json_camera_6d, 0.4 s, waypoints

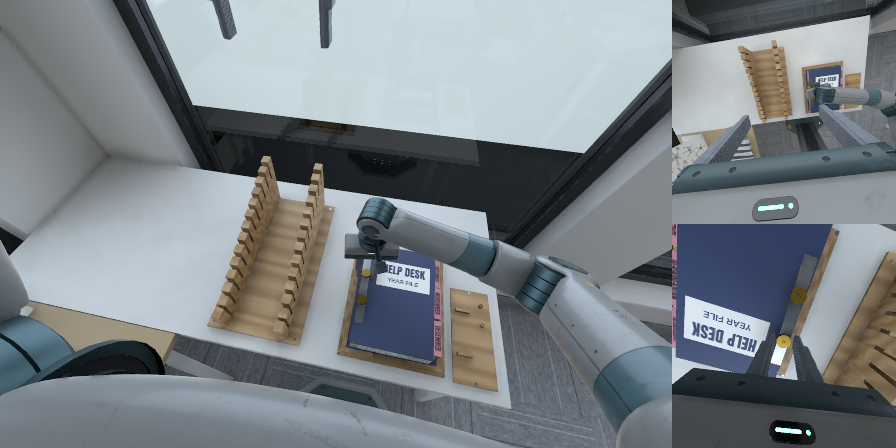R 86 138 806, 0 58 82, -100 -3 2, 34. L -82 -263 384, 0 58 82, 98 16 -12, 128. Base. Head 12 54. Camera 818, 0 -58 -82
{"right": {"position": [0.086, 0.138, 0.806], "rotation": [-0.041, 0.815, -0.578, -0.999, -0.033, 0.025], "gripper": 0.034}, "left": {"position": [-0.082, -0.263, 0.384], "rotation": [0.199, -0.799, 0.568, 0.980, 0.162, -0.116], "gripper": 0.128}, "base": [0.000, 0.000, 0.000], "head": [0.202, 0.951]}

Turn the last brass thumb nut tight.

{"right": {"position": [0.087, 0.138, 0.806], "rotation": [0.789, 0.502, -0.355, -0.615, 0.643, -0.457], "gripper": 0.034}, "left": {"position": [-0.082, -0.263, 0.384], "rotation": [0.199, -0.799, 0.567, 0.980, 0.163, -0.115], "gripper": 0.128}, "base": [0.000, 0.000, 0.000], "head": [0.199, 0.949]}
